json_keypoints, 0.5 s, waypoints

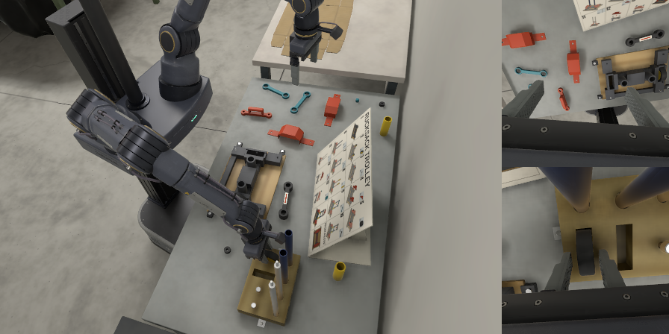R 632 -202 65, 20 5 -98, 26 -97 0, 36. L 517 257 401, 0 0 -100, 0 -100 0, 110. Base. Camera 905 -533 1095, -39 46 -80, 84 54 -10
{"right": {"points": [608.0, -208.1, 182.0, 624.9, -175.2, 64.5, 639.1, -229.0, 64.6]}, "left": {"points": [517.1, 257.0, 521.5, 516.8, 191.9, 401.5, 516.8, 321.9, 401.4]}, "base": [0.0, 0.0, 0.000]}

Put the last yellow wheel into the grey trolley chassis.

{"right": {"points": [607.9, -208.3, 182.0, 629.7, -192.7, 64.6, 634.8, -212.0, 64.7]}, "left": {"points": [516.9, 257.0, 521.5, 516.7, 191.9, 401.6, 516.7, 321.9, 401.5]}}
